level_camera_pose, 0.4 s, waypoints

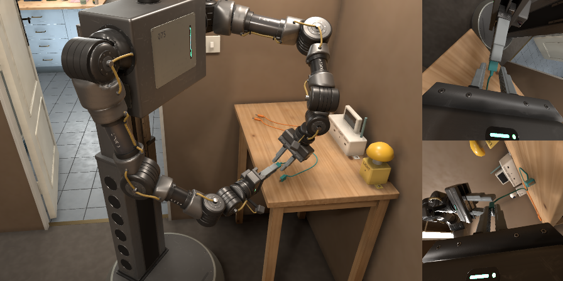R 213 752 1009, 78 -18 60, -10 91 40, 11. L 239 743 1027, -47 88 11, -61 -41 68, 30. Base. Camera 849, 0 53 85, 100 0 0
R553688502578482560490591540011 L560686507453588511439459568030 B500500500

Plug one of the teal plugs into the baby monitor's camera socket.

R553688502578482560488590542000 L560686507453588511439459568000
